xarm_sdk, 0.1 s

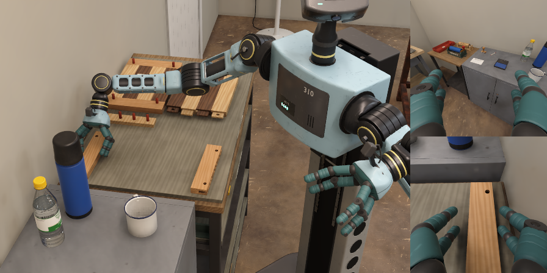R 537 -491 50, 52 51 -69, 70 -72 0, 66, tips 19 -41 131, 19 41 131, -19 41 131, -19 -41 131. L 387 373 407, 90 -24 -38, -27 -96 -4, 112, tips 19 66 131, 19 -66 131, -19 -66 131, -19 66 131. Base. Camera 1068 942 1222, -45 -66 -60, -82 57 -1
right.set_servo_cartesian([537.5, -491.0, 50.4, -179.7, -46.2, 44.0])
right.set_gripper_position(502)
right.move_thumb(18.6, -41.1, 131.3)
right.move_index(18.6, 41.1, 131.4)
right.move_middle(-18.6, 41.2, 131.3)
right.move_ring(-18.6, -41.0, 131.2)
left.set_servo_cartesian([386.7, 373.2, 407.2, -174.4, -67.7, -20.8])
left.set_gripper_position(850)
left.move_thumb(18.6, 66.1, 131.0)
left.move_index(18.6, -66.1, 131.0)
left.move_middle(-18.6, -66.1, 131.0)
left.move_ring(-18.6, 66.1, 131.0)
base.move(0.0, 0.0, 0.0)

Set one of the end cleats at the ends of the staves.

right.set_servo_cartesian([537.7, -490.8, 43.2, -179.8, -46.1, 44.1])
right.set_gripper_position(510)
right.move_thumb(18.6, -41.4, 131.3)
right.move_index(18.6, 42.0, 131.4)
right.move_middle(-18.6, 41.7, 131.2)
right.move_ring(-18.6, -41.3, 131.3)
left.set_servo_cartesian([386.4, 373.2, 407.3, -174.5, -67.8, -20.7])
base.move(0.1, 0.2, 0.0)
